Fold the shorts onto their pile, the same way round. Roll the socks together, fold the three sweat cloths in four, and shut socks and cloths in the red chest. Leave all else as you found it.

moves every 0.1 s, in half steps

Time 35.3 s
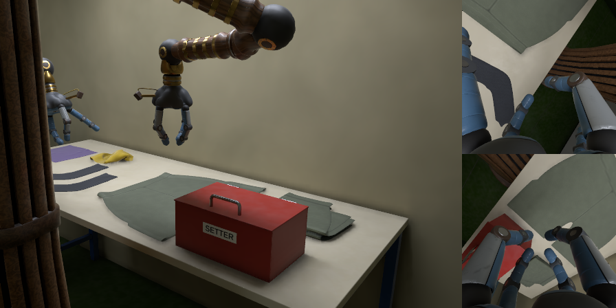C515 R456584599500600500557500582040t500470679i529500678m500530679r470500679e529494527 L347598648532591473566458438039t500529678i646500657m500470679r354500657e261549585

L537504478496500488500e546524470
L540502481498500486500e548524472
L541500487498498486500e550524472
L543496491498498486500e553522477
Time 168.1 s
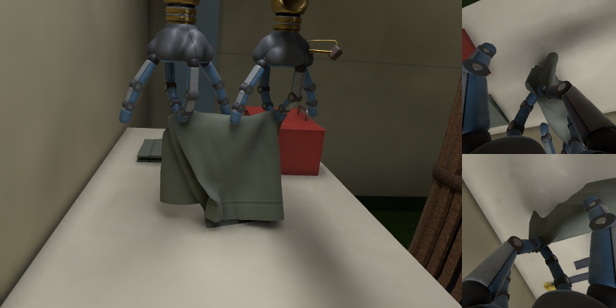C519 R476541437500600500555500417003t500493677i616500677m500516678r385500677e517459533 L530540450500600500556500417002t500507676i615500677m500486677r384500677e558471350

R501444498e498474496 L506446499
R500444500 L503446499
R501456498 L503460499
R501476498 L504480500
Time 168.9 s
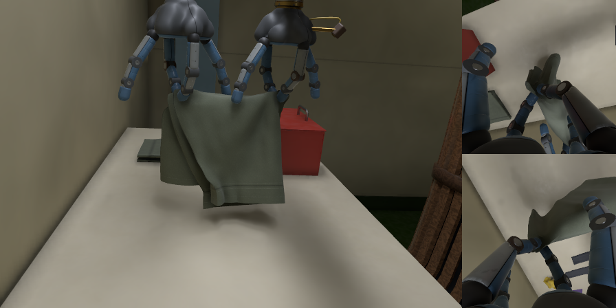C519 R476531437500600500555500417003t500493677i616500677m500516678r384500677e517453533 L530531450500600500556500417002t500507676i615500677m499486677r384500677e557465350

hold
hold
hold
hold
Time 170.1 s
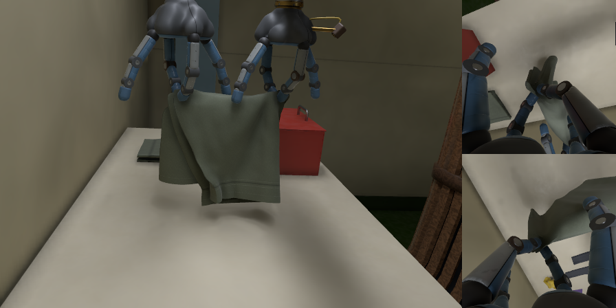C519 R476531437500600500555500417003t500493677i616500677m500516678r384500677e517453533 L530531450500600500556500417002t500507676i615500677m499486677r384500677e557465350

hold
hold
hold
hold
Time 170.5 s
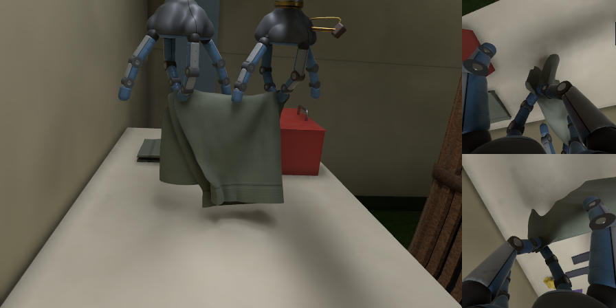C519 R476531437500600500555500417003t500493677i616500677m500516678r384500677e517453533 L530531450500600500556500417002t500507676i615500677m499486677r384500677e557465350

hold
hold
hold
hold
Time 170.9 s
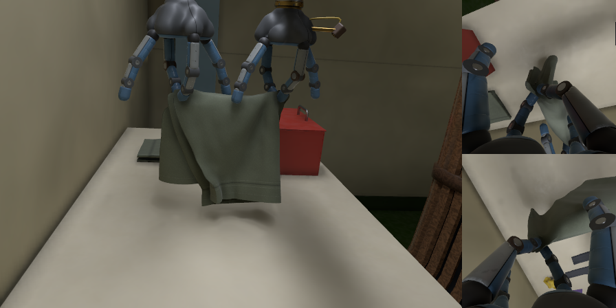C519 R476531437500600500555500417003t500493677i616500677m500516678r384500677e517453533 L530531450500600500556500417002t500507676i615500677m499486677r384500677e557465350

hold
hold
hold
hold
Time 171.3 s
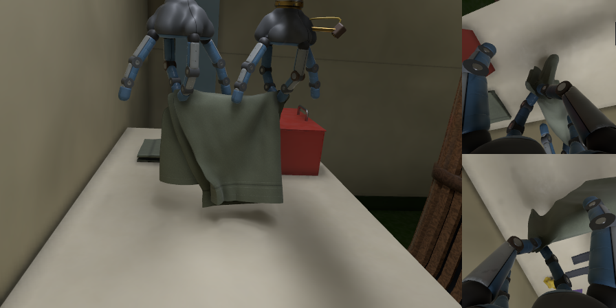C519 R476531437500600500555500417003t500493677i616500677m500516678r384500677e517453533 L530531450500600500556500417002t500507676i615500677m499486677r384500677e557465350

hold
hold
hold
hold
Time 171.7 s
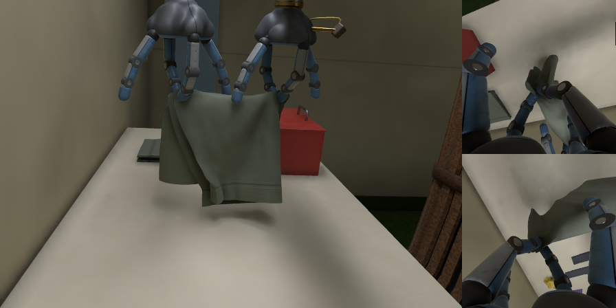C519 R476531437500600500555500417003t500493677i616500677m500516678r384500677e517453533 L530531450500600500556500417002t500507676i615500677m499486677r384500677e557465350

hold
hold
hold
R498494499500508500500 L503496485500508500500
R494492501500516500500 L501494469500518500500
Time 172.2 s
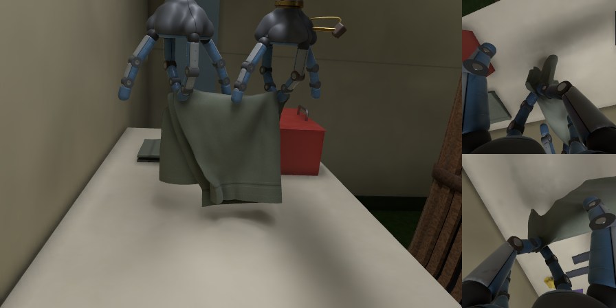C519 R476530437500600500553500415003t500493677i616500677m500516678r384500677e517453533 L530530449500600500554500416002t500507676i615500677m499486677r384500677e557465349

R492490502499520502500 L501492462500520500500
R493490500499520502500 L501492462500520500500
R493492503500520500500 L498492463500520500500
R493492503500520500500e498494492 L497492465500520500500
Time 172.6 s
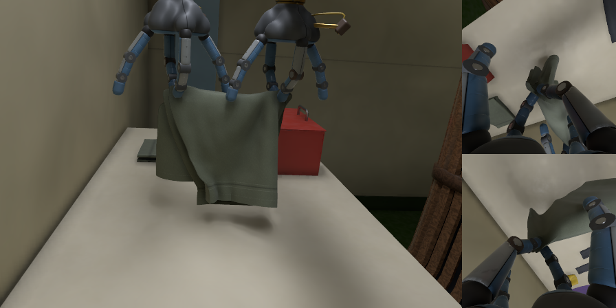C519 R474529438500600500540500408003t500493677i616500677m500516678r384500677e517453533 L529529441500600500540500408001t500507676i615500677m499486677r384500677e560464342

R493490503500520500500 L497492465500520500500
R496490502502520501500 L497492465500520500500e514486471
R496490502502522501500 L495492463498520499500e514488471
R496490502500520500500 L493492462498520499500e515492474
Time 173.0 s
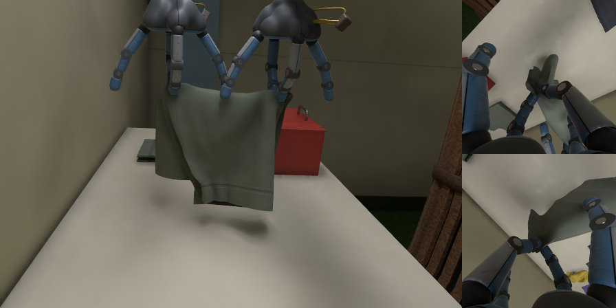C519 R472528439500600500525500403003t500493677i616500677m500516678r384500677e517451533 L528528434500600500525500403001t500507676i615500677m499486677r384500677e564461336

R498490503500520500500 L493492462500520500500
R500492504500520500500 L494492465500520500500
R500490504500520500500 L494492465500520500500
R500490504500520500500 L491490466500520500500
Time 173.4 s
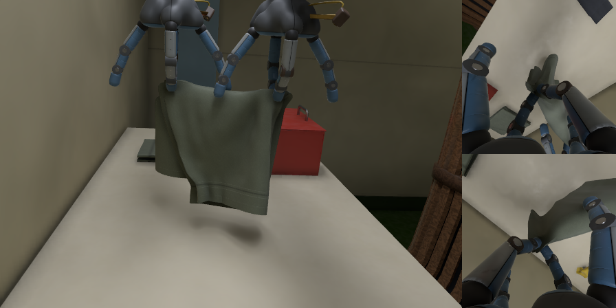C519 R471526439500600500510500401003t500493677i616500677m501516678r384500677e517451534 L526526426500600500510500400001t500507676i615500677m499486677r384500677e567460330

R501490503502520501500 L489490465499520502500
R501490503502520501500 L491492466499518502500
R503490502499520502500 L491492466500518500500
R503492502499520502500e499498497 L489492465498520499500
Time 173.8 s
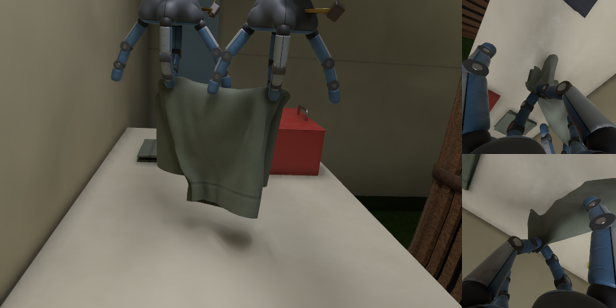C519 R471524440500600500495500400003t500493677i616500677m501516678r384500677e517450535 L523525418500600500495500400001t500507676i615500677m498486677r384500677e571459326

R503492502500520500500e499494494 L488492466498520499500
R503490502500520500500 L488492466500520500500
R506494502500520500500 L486494467499520502500
R507496500500520500500 L486496467499518502500
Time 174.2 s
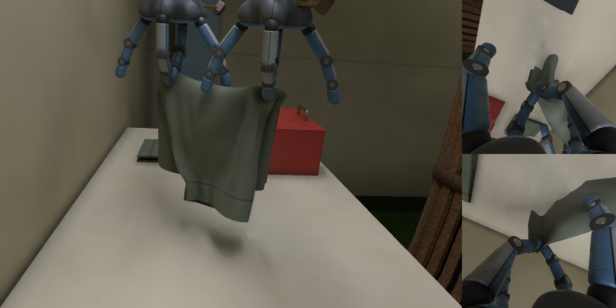C519 R472523440499600500479500402003t500493677i616500677m501516678r384500677e517449535 L519523411500600500479500402001t500507676i615500677m498486677r384500677e573458322

R506498502500520500500 L486498467500518500500e510496488
R506498502500520500500 L485498469500520500500e510494488
R509498501500520500500 L483498470499520502500e508496491
R509498501500518500500 L483498470499520502500e508500491
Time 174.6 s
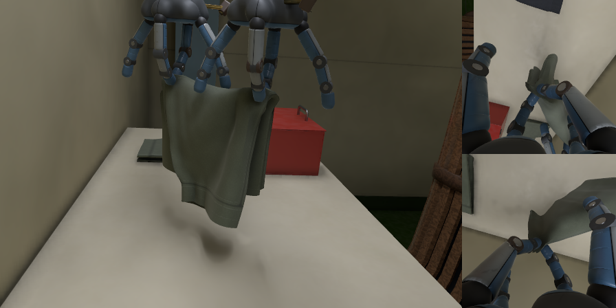C519 R473523440499600500464500407003t500493677i616500677m502516678r384500677e517449535 L515523404500600500465500406001t500507676i615500677m498486676r384500677e576457319

R509498501500518500500 L483498470500520500500e503496495
R510496499500520500500 L483498470500518500500e502496497
R511496498500520500500 L482496472499518502500
R509496497500520500500 L482496472499520502500
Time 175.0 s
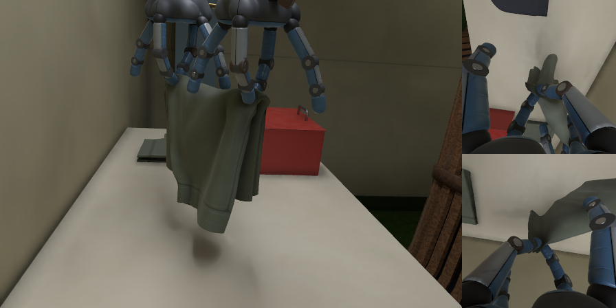C519 R474523440499600500451500413003t500493677i616500677m502516678r384500677e517449536 L511523398500600500451500413001t500507676i615500677m498486676r384500677e578456317

R511498498500520500500 L482500472500520500500
R511496498500520500500e497496491 L480498473500520500500
R512498496500520500500 L480498475499520502500
R513498494500520500500 L480498475499518502500
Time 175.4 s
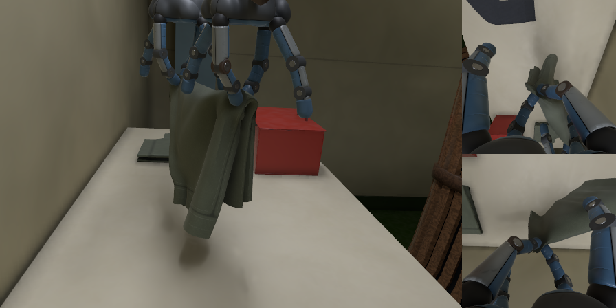C519 R476523439499600500438500422003t500493677i616500677m502516678r384500677e517449536 L506523392500600500438500422001t500507676i615500677m498486676r384500677e578456316

R513498494500518500500 L480498475500518500500
R512496496500518500500 L480496475500520500500
R513496494500520500500 L479496477499520502500
R514498493500520500500 L478498479499520502500
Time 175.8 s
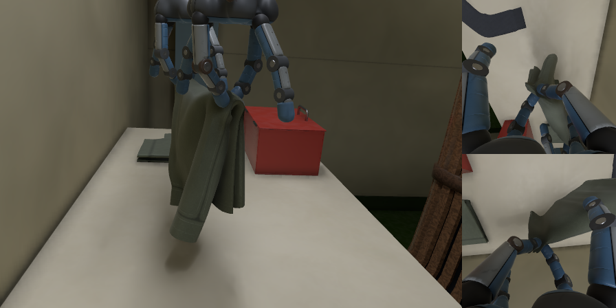C519 R479523438500600500427500432003t500493677i616500677m503516678r384500677e517449535 L501523386500600500427500432001t500507676i615500677m498486676r384500677e579455316

R514498493500520500500 L478498479499520502500e493496507
R513498494500518500500 L480498480499518502500e493496507
R509498497500510500500 L489496488499510502500e493500507
R506498499 L498498496e494498506
